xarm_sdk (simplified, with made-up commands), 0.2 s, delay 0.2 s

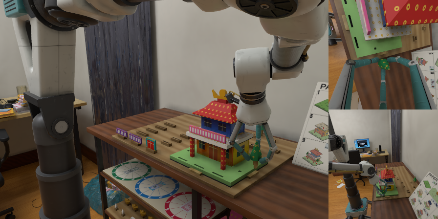R 434 -370 97, 37 13 -92, 72 -66 20, 28, tips 0 -20 199, 17 10 199, -19 10 200. Base. Camera -213 -733 432, 63 74 -26, 75 -65 -4
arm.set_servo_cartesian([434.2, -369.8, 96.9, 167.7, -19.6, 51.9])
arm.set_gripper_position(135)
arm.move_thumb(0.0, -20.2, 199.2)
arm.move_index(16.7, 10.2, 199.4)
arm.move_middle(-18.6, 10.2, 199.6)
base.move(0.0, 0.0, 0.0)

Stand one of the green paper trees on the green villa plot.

arm.set_servo_cartesian([432.6, -335.7, 78.9, 167.8, -19.6, 52.0])
arm.set_gripper_position(65)
arm.move_thumb(0.0, -14.8, 197.8)
arm.move_index(10.3, 6.5, 197.4)
arm.move_middle(-11.0, 5.8, 197.5)
base.move(0.0, -0.1, 0.0)
